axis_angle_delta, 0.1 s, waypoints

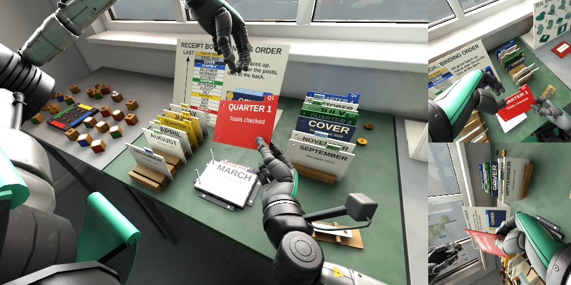R 425 180 941, 47 82 31, 71 -15 -69, 0, tips 15 40 124, 23 53 125, 6 53 125, -9 41 58, -21 40 53. L 491 279 1063, -31 -41 -86, -95 5 32, 14, tips 15 -32 124, 23 -62 126, 7 -61 125, -10 -40 62, -22 -39 55. Base. Head 38 36. Camera 151 55 1240, 52 50 -70, 60 -79 -12

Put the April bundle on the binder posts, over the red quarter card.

right position: -0.8 0.9 -0.3; rotation: 0.03 1.00 0.01 6.6; gripper: 0.0; thumb: 0.3 2.1 -0.9; index: -0.2 -1.0 -0.4; middle: 0.0 -0.9 -0.5; ring: -0.1 0.1 -0.2; little: 0.0 0.0 -0.1
left position: -1.3 2.6 -0.9; rotation: 0.60 -0.72 0.36 2.5; gripper: 1.5; thumb: 0.0 0.0 0.0; index: 0.0 0.0 0.0; middle: 0.0 -0.1 0.0; ring: 0.0 0.0 0.0; little: 0.0 0.0 0.3
base: 0.0 0.0 0.0
